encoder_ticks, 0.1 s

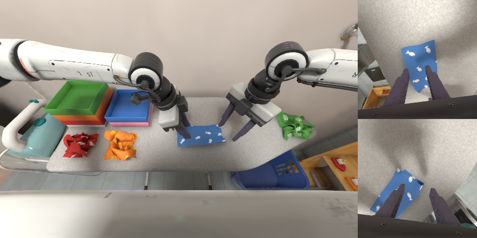R joints 99 55 -100 122 -81 80 -56, 363 -187 953, -6 11 -99, -85 -53 -1, 61. L joints 96 26 -99 115 -87 61 -2, 364 -29 954, 1 -37 -93, 100 0 1, 40. Torso joints 384. Base. Head 0 55. Camera 142 0 1343, 57 0 -82, 0 -100 0
3177,2668,905,3438,1123,2962,1413,61,3140,2349,923,3362,1053,2739,2028,40,384,0,0,2048,2049,2673

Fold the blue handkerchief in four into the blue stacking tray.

3185,2652,896,3426,1123,2973,1315,61,3127,2360,927,3364,1042,2715,2026,40,385,0,0,2048,2048,2672
